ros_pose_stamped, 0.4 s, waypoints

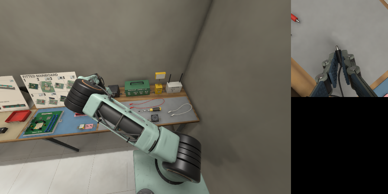R 489 323 70, -13 -16 -98, -85 53 2, 10. Camera -4 123 751, 63 -10 -77, -16 -99 0
pose: {position: {x: 0.4894, y: 0.3228, z: 0.0698}, orientation: {x: 0.481, y: -0.870, z: 0.041, w: 0.095}}
gripper: {position: 0.0103}

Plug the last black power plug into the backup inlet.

pose: {position: {x: 0.5051, y: 0.2950, z: 0.0798}, orientation: {x: 0.655, y: -0.749, z: 0.061, w: 0.082}}
gripper: {position: 0.0000}
